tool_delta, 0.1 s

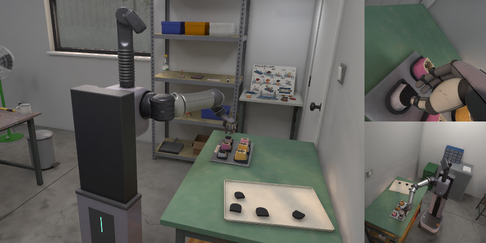R 281 604 1574, 0 100 0, 96 -1 -28, 13, tips 12 27 105, 20 52 105, 5 52 105, -8 34 55. Base. Camera 1505, 1 33 94, 100 -2 0

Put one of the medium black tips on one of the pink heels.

R495503495500500501504t500497500i500503500m500503500r500500500
